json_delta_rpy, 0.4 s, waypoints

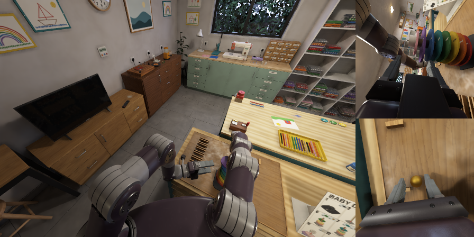R 439 -577 53, -20 -31 -93, -85 52 1, 50. L 279 -227 300, 1 -100 -1, -1 1 -100, 70. Base. Camera 24 -15 935, 71 -10 -69, -14 -99 0

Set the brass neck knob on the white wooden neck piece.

{"right": {"position": {"x": -2.7, "y": -0.7, "z": -21.5}}, "left": {"position": {"x": -0.1, "y": 0.1, "z": 0.0}}, "base": {"forward": 0.1, "left": 0.0, "turn_left": 0.0}}
